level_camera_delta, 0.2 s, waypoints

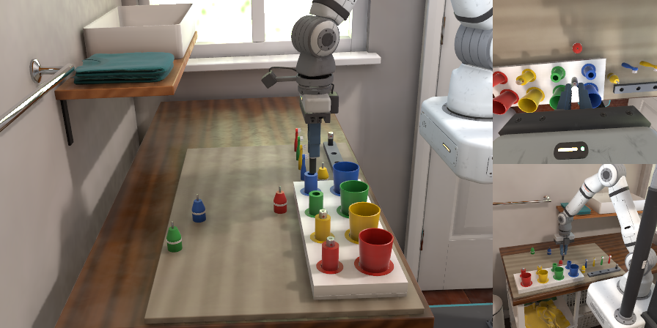R 118 414 1021, 0 100 0, -1 0 100, 13. Base. Camera 570, -2 40 92, 100 4 0

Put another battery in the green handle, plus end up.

R488501461499500500487 B500500500
